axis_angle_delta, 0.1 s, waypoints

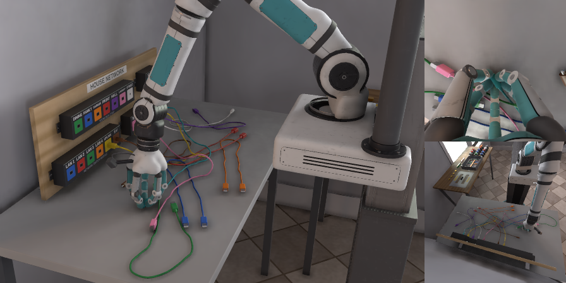R 514 152 17, 2 15 -99, -11 -98 -15, 24, tips 0 -21 146, 12 -3 147, 12 16 146, -12 15 146, -11 -3 146. Base. Camera -9 1155 707, 29 -86 -41, -94 -33 3

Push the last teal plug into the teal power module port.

position: 0.1 -0.2 0.2; rotation: 1.00 -0.09 0.00 7.5; gripper: 2.4; thumb: 0.0 -0.1 0.0; index: 0.1 0.0 0.0; middle: 0.1 0.0 0.0; ring: 0.0 0.1 0.0; little: -0.1 0.0 0.0
base: 0.0 0.0 0.0
